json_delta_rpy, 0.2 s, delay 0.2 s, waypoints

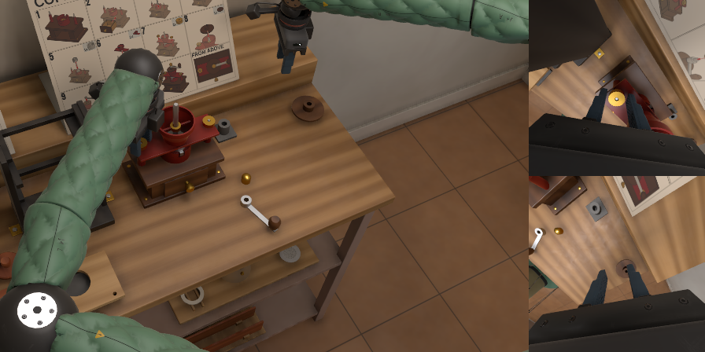R 918 70 982, 0 0 -100, 98 -17 0, 36. L 817 423 935, 0 1 -100, 71 -71 -1, 35. Camera -17 624 2065, 49 -30 -82, -36 -93 12

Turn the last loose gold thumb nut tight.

{"right": {"position": {"x": 0.4, "y": 0.0, "z": -0.1}, "rotation": {"roll": -0.1, "pitch": 0.2, "yaw": 0.8}}, "left": {"position": {"x": 0.0, "y": 0.6, "z": 0.1}, "rotation": {"roll": 0.1, "pitch": -0.3, "yaw": 51.7}, "grip": 0.32}}
